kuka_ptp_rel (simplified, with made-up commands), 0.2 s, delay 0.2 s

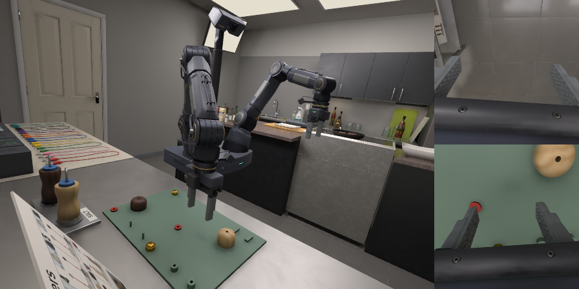R joints 16 31 -20 89 -9 51 63, 443 -464 957, 0 0 -100, 100 -2 0, 70. L joints -14 24 1 84 -20 78 20, 483 167 1139, 0 0 -100, 0 100 0, 110. Torso joints 573. Base. Camera 837 -842 1291, -67 70 -25, 70 70 11

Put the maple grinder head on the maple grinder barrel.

R: PTP_REL {A1 -1.55, A2 3.08, A3 0.34, A4 -3.04, A5 0.36, A6 0.67, A7 2.19}
L: PTP_REL {A1 -0.03, A2 -0.09, A3 0.01, A4 0.10, A5 -0.01, A6 -0.02, A7 0.04}
